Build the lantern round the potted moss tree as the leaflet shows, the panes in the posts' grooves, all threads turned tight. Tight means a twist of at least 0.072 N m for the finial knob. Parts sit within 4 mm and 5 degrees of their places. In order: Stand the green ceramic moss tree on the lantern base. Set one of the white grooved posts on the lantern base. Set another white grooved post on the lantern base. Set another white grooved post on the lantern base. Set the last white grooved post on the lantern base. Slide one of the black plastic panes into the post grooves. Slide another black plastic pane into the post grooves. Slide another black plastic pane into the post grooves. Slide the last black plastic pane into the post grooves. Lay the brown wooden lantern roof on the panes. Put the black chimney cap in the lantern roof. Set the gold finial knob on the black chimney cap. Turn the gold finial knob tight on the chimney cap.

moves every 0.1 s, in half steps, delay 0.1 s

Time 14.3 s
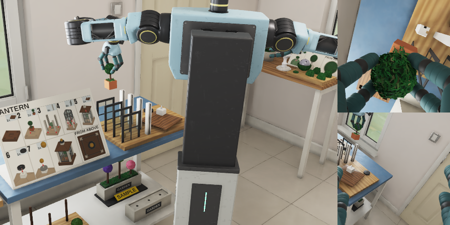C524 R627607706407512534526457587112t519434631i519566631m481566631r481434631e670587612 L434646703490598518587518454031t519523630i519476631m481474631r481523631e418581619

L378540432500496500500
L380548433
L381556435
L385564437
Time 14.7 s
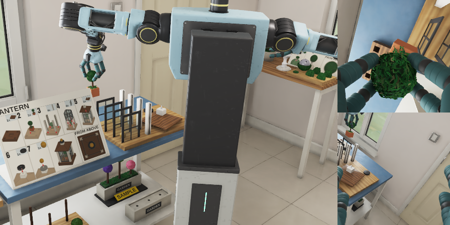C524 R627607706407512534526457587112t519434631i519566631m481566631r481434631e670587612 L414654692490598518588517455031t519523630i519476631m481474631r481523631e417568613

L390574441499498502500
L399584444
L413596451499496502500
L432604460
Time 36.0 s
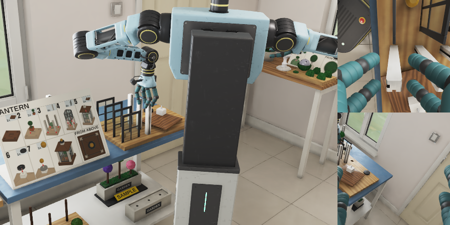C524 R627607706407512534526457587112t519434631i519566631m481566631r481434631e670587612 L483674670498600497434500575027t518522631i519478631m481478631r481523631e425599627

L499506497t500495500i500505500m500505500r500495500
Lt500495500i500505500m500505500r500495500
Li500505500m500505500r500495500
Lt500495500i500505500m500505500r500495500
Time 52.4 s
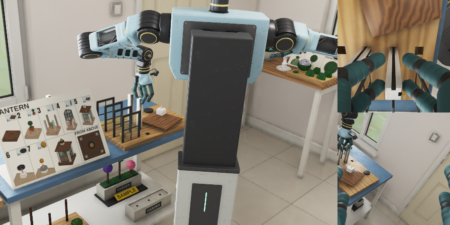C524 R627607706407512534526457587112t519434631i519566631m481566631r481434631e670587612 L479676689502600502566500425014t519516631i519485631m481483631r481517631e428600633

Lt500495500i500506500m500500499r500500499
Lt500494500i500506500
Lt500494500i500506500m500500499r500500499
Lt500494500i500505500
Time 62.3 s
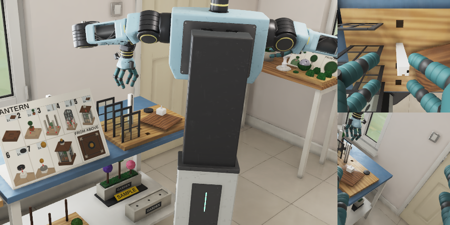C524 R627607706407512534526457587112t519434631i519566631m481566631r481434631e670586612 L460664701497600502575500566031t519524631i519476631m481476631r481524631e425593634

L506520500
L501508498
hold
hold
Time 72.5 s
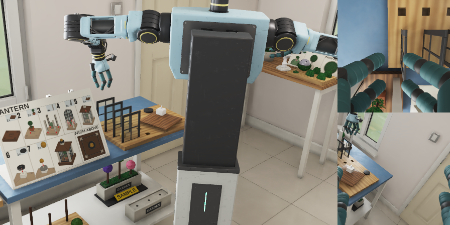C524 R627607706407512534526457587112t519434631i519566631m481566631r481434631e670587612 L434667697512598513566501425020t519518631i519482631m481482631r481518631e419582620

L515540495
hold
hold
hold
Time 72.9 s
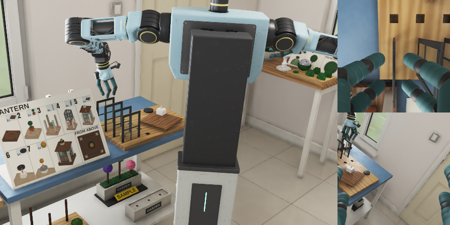C524 R627607706407512534526457587112t519434631i519566631m481566631r481434631e670587612 L437673696515598513566500425020t519518631i519482631m481482631r481518631e419585621

hold
L499520497503498499500
L499538497
L499552497
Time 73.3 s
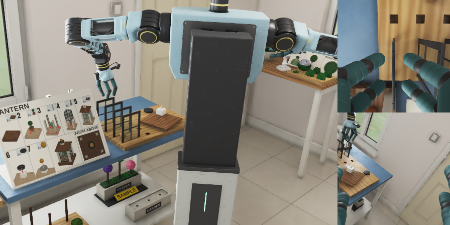C524 R627607706407512534526457587112t519434631i519566631m481566631r481434631e670587612 L437676696515598514567500425020t519518631i519482631m481482631r481518631e419586621

L500550500t500494500i500505500m500505500r500495500
L499536497
L501520498t500494500i500505500m500505500r500495500
Lt500494500i500505500m500505500r500495500
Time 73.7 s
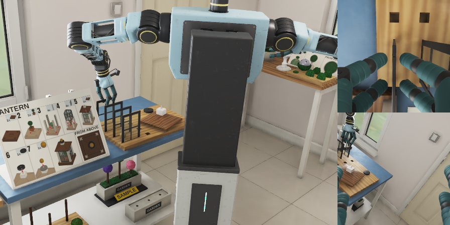C524 R627607706407512534526457587112t519434631i519566631m481566631r481434631e670587612 L437683696515598514567500426010t519513631i519486631m481486631r481514631e421589623

Lt500494500i500505500m500505500r500495500
Lt500494500i500505500m500505500r500495500
Lt500495500i500505500m500505500r500495500
Lt500499500i500501500m500501500r500495500
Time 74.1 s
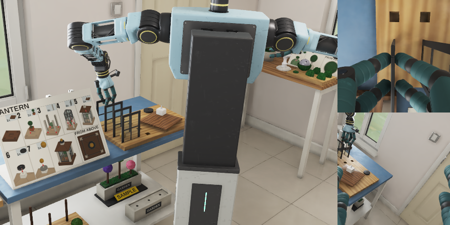C524 R627607706407512534526457587112t519434631i519566631m481566631r481434631e670587612 L437683696515598515567501426001t519508632i519490632m481490632r481509631e421589623

Lt500496498i500505498m500504498r500496498
Lt500490495i500514493m500514493r500488494
Lt500484492i500523488m500522488r500481489
Lt500483491i500525486m500524486r500478487
L501494498r500479488
L499476497m500523487
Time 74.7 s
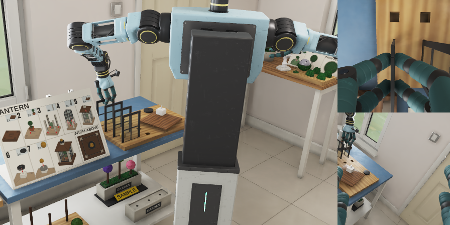C524 R627607706407512534526457587112t519434631i519566631m481566631r481434631e670587612 L437683696515598515567501426000t519506631i519492631m481492631r481506630e421589623

L499454497500496500500
L497430497500480500500
L493414495500460500500
L483400494500440500500
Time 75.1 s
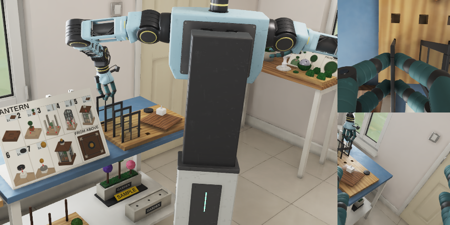C524 R627607706407512534526457587112t519434631i519566631m481566631r481434631e670587612 L437674696514598516573501432000t519506631i519492631m481492631r481506630e419584620

L472394494501428498500
L462392493499422497500
L453396494499420497500
L444400490498420499500e494458464
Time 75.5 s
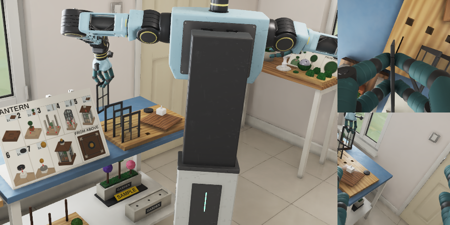C524 R627607706407512534526457587112t519434631i519566631m481566631r481434631e670587612 L431657695507598520594500467000t519506631i519492631m481492631r481506630e417574614

L437404492500420500500
L429408489500420500500
L423414489501420498500
L417420489501420498500
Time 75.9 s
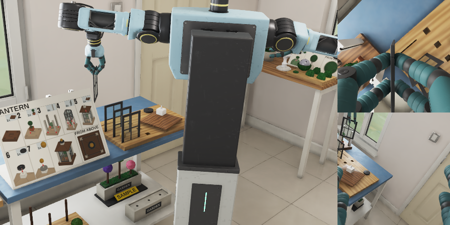C524 R627607706407512534526457587112t519434631i519566631m481566631r481434631e670587612 L420642694498598521599500511000t519506631i519492631m481492631r481506630e417568608

L410430489500420500500
L409450488500422500500
L410474489500426500500
L433504492500442500500
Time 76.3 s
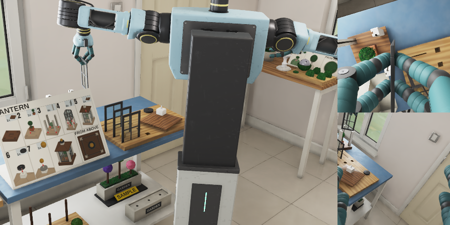C524 R627607706407512534526457587112t519434631i519566631m481566631r481434631e670587612 L405633693490598518585499552000t519506631i519492631m481492631r481506630e417566607

L457526495499458502500
L482528496499476502500
hold
hold
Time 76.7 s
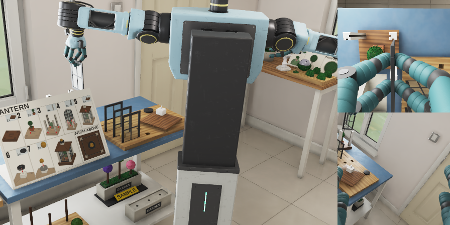C524 R627607706407513534526457587112t519434631i519566631m481566631r481434631e670587612 L400636692486598516574499567000t519506631i519492631m481492631r481506630e417567609

hold
hold
hold
L498500499
L496500499500502500500
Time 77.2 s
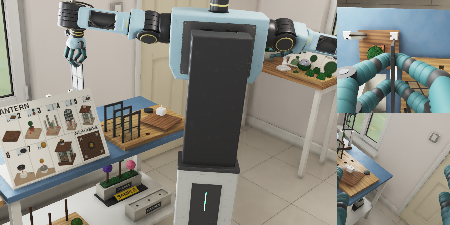C524 R627607706407512534526457587112t519434631i519566631m481566631r481434631e670587612 L400637692486598516574500568000t519506631i519492631m481492631r481506630e417568609

L496502499
L499506497
L499512497
L501514496
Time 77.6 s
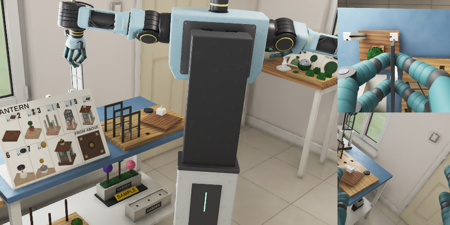C524 R627607706407512534526457587112t519434631i519566631m481566631r481434631e670587612 L399637692486598516574500567000t519506631i519492631m481492631r481506630e417568609

L501514498
L501514498
L501514498
L499514496
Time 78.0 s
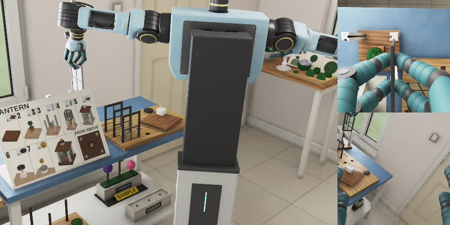C524 R627607706407512534526457587112t519434631i519566631m481566631r481434631e670587612 L399640692486598516574500567000t519506631i519492631m481492631r481506630e417568609

L499514496
L499512496
L501508498
hold
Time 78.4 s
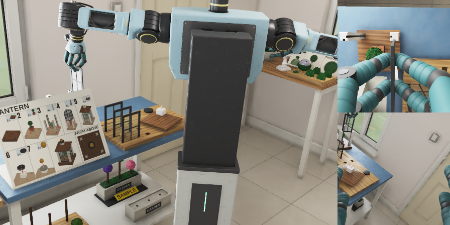C524 R627607706407512534526457587112t519434631i519566631m481566631r481434631e670587612 L399642692486598516574500567000t519506631i519492631m481492631r481506630e417569610

hold
hold
L503520499499500502500
L504542499
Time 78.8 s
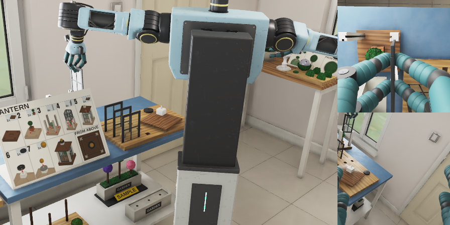C524 R627607706407512534526457587112t519434631i519566631m481566631r481434631e670587612 L399643692486598516574500567000t519506631i519492631m481492631r481506630e417569610

L506564500499500504500
L504576499
L503586499t500485492i500525485
L501590498
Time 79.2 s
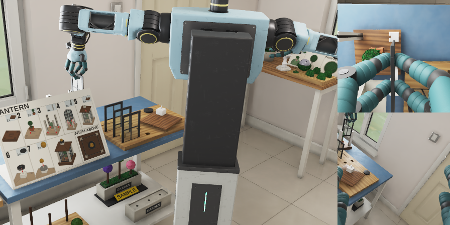C524 R627607706407512534526457587112t519434631i519566631m481566631r481434631e670587612 L400655693485598515574502567000t519506631i519492631m481492631r481506630e417573613

L501596498
L501592498
L501582498
L501566498
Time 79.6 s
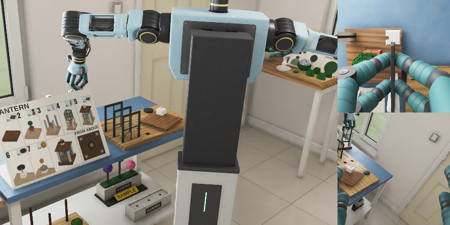C524 R627607706407513534526457587112t519434631i519566631m481566631r481434631e670587612 L400670693485598515574502567000t519506631i519492631m481492631r481506630e418580617

L501548498
L501532496
L501518496
hold
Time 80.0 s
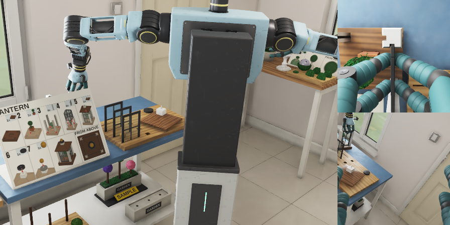C524 R627607706407512534526457587112t519434631i519566631m481566631r481434631e670587612 L400677693485598515574502567000t519506631i519492631m481492631r481506630e419583619

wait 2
Lt500488494i500519490m500517491r500484492
Lt500496498i500507497m500506497r500495497
Lt500501500i500499500m500499500r500501500
L499500497t500503500i500497500m500497500r500503500
Lt500505500i500495500m500495500r500505500
Lt500510500i500492500m500491500r500509500
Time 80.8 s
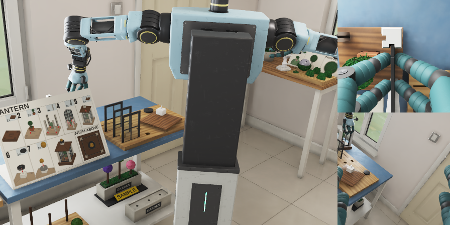C524 R627607706407512534526457587112t519434631i519566631m481566631r481434631e670587612 L400677692484598515574502567003t519508631i519489631m481490631r481509631e419583619

Lt500508500i500494500m500493500r500507500
Lt500504500i500497500m500497500
hold
hold
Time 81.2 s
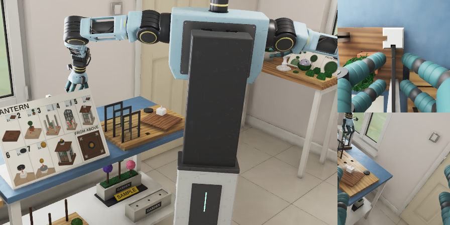C524 R627607706407512534526457587112t519434631i519566631m481566631r481434631e670587612 L400677692484598515574502567017t519516631i519483631m481483631r481516631e419583619

L500474500
L503448499500498500500t500502500i500499500m500498501r500502501
L516422491501480498500
L535412481502460494500m500499500
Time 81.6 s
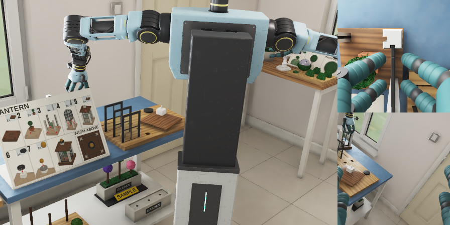C524 R627607706407512534526457587112t519434631i519566631m481566631r481434631e670587612 L400673693484598515574502568017t519517631i519483631m481483631r481517631e418580617

L561422467503440492500i500499500m500499500r500501500
L583440458505428491500
L600462449505422493500
L607476446507420494500
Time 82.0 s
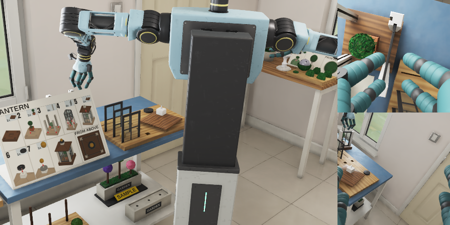C524 R627607706407512534526457587112t519434631i519566631m481566631r481434631e670587612 L410661688483598512549497587019t519518631i519482631m481482631r481518631e417572612

L610488444505420493500
L610496444503420492500
L610506444498420493500
L607512446496418494500
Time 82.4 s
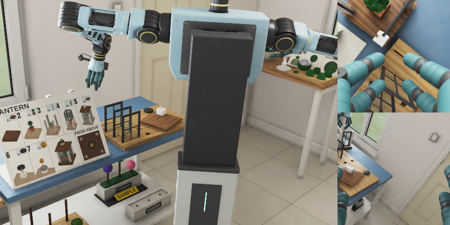C524 R627607706407512534526457587112t519434631i519566631m481566631r481434631e670587612 L427659679482598507507494600020t519518631i519482631m481482631r481518631e417569610

L607522447491418497500
L604530449490420498500
L596544452489422500500
L583554458491426501500
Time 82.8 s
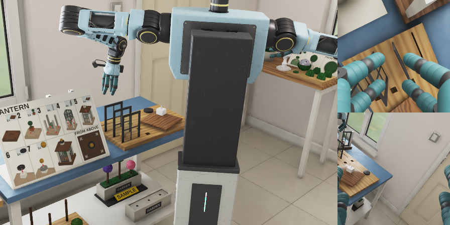C524 R627607706407512534526457587112t519434631i519566631m481566631r481434631e670587612 L444662671483598496463498593020t519518631i519482631m481482631r481518631e417576615

L558560470493442502500
L534556483495460502500
L514540490497478501500
hold
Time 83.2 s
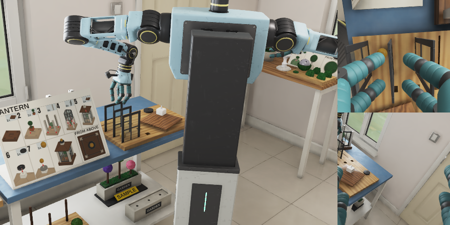C524 R627607706407512534526457587112t519434631i519566631m481566631r481434631e670587612 L453671666484598486436500577020t519518631i519482631m481482631r481518631e419585620

L501508496
hold
hold
hold
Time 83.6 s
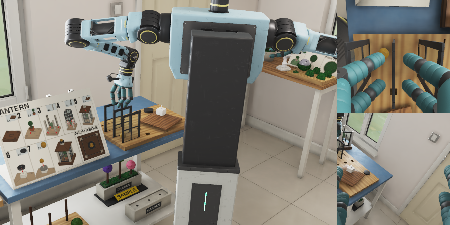C524 R627607706407512534526457587112t519434631i519566631m481566631r481434631e670587612 L454673666485598486434500575020t519518631i519482631m481482631r481518631e419586620

L501518498
L501538498500498500500e506516513
L501554498
L500552500t500494500i500506500m500506500r500495500
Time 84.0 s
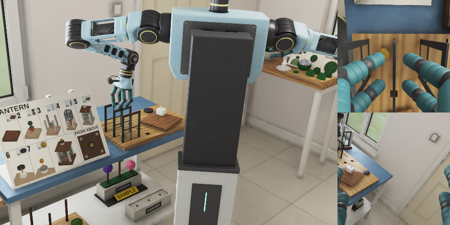C524 R627607706407512534526457587112t519434631i519566631m481566631r481434631e670587612 L454678666485598486433501575020t519518631i519482631m481482631r481518631e420588622

L498538499502500501500
L499520497i500506500r500495500
Lt500494500i500506500m500506500r500495500
Lt500494500i500506500m500506500r500495500
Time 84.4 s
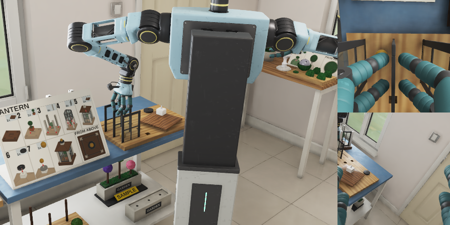C524 R627607706407512534526457587112t519434631i519566631m481566631r481434631e670587612 L454683666484598486433500574007t519512631i519488631m481488631r481513631e421590623

Lt500494500i500506500m500506500r500495500
L500496500t500495500i500506500m500506500r500495500
L500478500t500499499i500501499m500501499r500495499
L501456498500502500500t500495498i500507497m500506497r500495498
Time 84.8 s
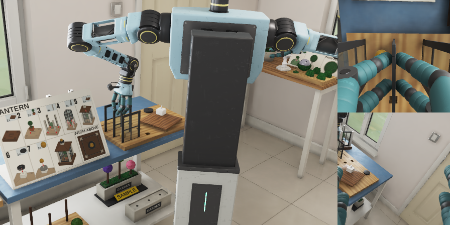C524 R627607706407512534526457587112t519434631i519566631m481566631r481434631e670587612 L454682666484598486433500575001t519508632i519491633m481491632r481509632e421590622

L499426497500514500500t500489494i500516492m500515492r500487493
L497404497500530500500t500484492i500524487m500524487r500479488
L481388499500546500500t500483491i500526485m500525486r500478487
L464380500498554499500
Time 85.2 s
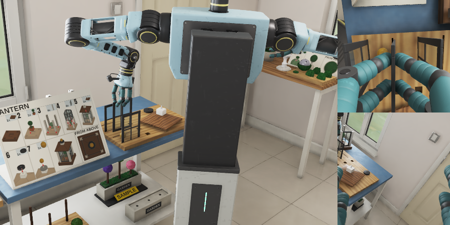C524 R627607706407512534526457587112t519434631i519566631m481566631r481434631e670587612 L453669666483598489443499582000t519507631i519492632m481493631r481507631e418582619

L440382501498560499500
L420392503497562501500
L404404505499562502500
L391412507499562502500e506424426
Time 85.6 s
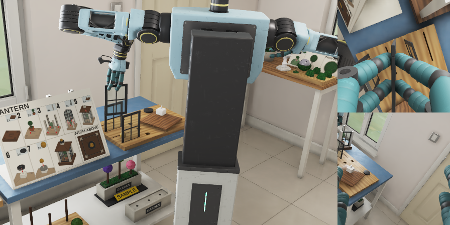C524 R627607706407512534526457587112t519434631i519566631m481566631r481434631e670587612 L442651667480598495474500597000t519507631i519492632m481493631r481507631e417568609

L385422507500562500500
L378430507500562500500
L374438507500562500500
L371444508499562502500
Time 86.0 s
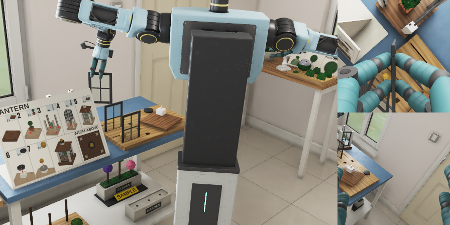C524 R627607706407512534526457587112t519434631i519566631m481566631r481434631e670587612 L423639669480598502508500600000t519507631i519492632m481493631r481507631e419558598

L368450507499562502500
L366456506501562503500
L363464507502564501500e502506484
L363474507502564501500
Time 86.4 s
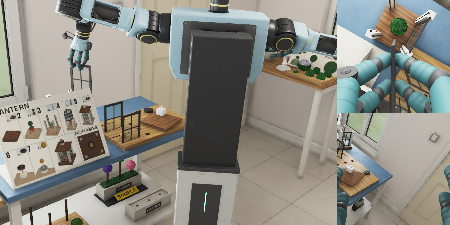C524 R627607706407512534526457587112t519434631i519566631m481566631r481434631e670587612 L402632671482598508541500591000t519507631i519492632m481493631r481507631e421555593

L367490509501562503500
L378508507501556503500
L409528505501546503500
L444538503501532503500
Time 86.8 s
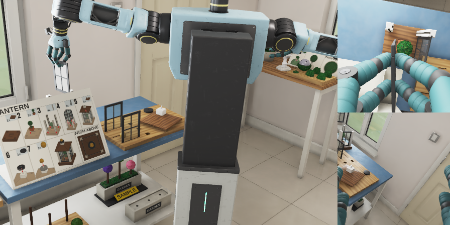C524 R627607706407512534526457587112t519434631i519566631m481566631r481434631e670587612 L382632672486598514568499574000t519507631i519492632m481493631r481507631e419559596

L472532500499520502500
hold
hold
hold
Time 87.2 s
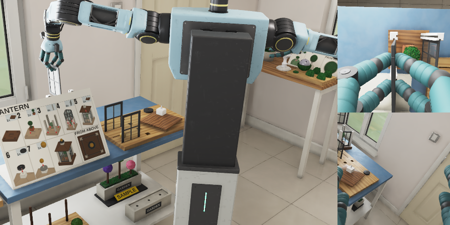C524 R627607706407512534526457587112t519434631i519566631m481566631r481434631e670587612 L378636673486598515574500567000t519507631i519492632m481493631r481507631e419561598

hold
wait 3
L499500496
L498502495
L496506494
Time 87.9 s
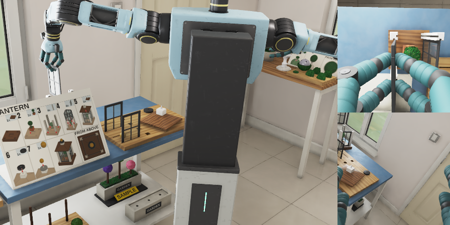C524 R627607706407512534526457587112t519434631i519566631m481566631r481434631e670587612 L378637672486598515574500567000t519507631i519492632m481493631r481507631e419561598

L498510495
L499512497
L501512498
L501512498
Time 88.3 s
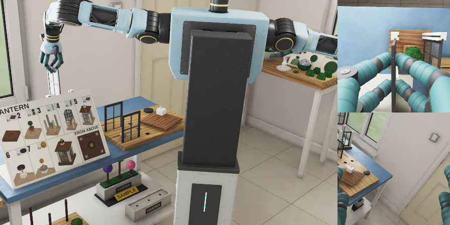C524 R627607706407512534526457587112t519434631i519566631m481566631r481434631e670587612 L378639672486598515574500567000t519507631i519492632m481493631r481507631e418562598

L501514498
L501514498
L501514496
L501498498
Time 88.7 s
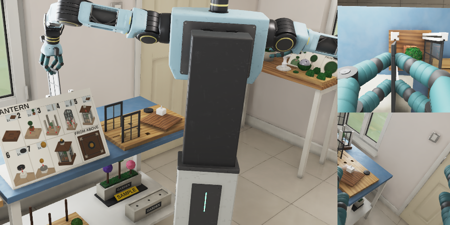C524 R627607706407512534526457587112t519434631i519566631m481566631r481434631e670587612 L378640672486598515574500567000t519507631i519492632m481493631r481507630e418562599

hold
hold
L499498497
Lt500485492i500526484m500523487
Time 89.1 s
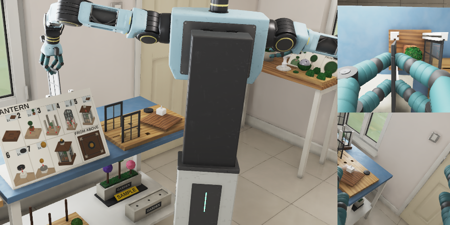C524 R627607706407512534526457587112t519434631i519566631m481566631r481434631e670587612 L378640672486598515574500567000t519507631i519492632m481493631r481507630e418562599

hold
L501496496
L501486498
L501478498
L501478498
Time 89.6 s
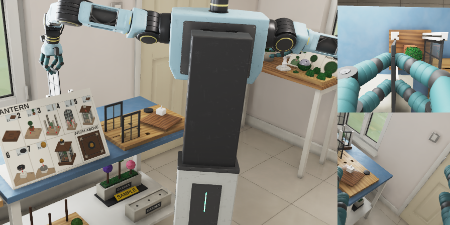C524 R627607706407512534526457587112t519434631i519566631m481566631r481434631e670587612 L378639672486598515574500567000t519507631i519493631m481493631r481507630e418562598

hold
hold
hold
hold
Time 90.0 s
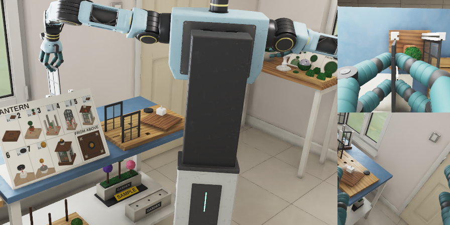C524 R627607706407512534526457587112t519434631i519566631m481566631r481434631e670587612 L378637672486598515574500567000t519507631i519493631m481493631r481507630e419561598

hold
L499500497
L497502497502502501500
L497506497
L499510497
L501512498500500500500
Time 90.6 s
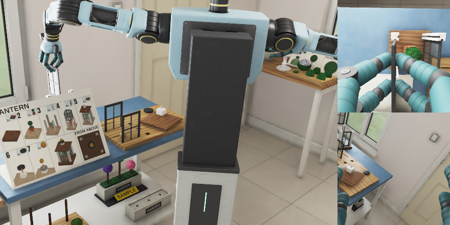C524 R627607706407512534526457587112t519434631i519566631m481566631r481434631e670587612 L377637672486598516574500567000t519507631i519493631m481493631r481507630e419561598

L501514498
L501514498
L501514498
L501514498
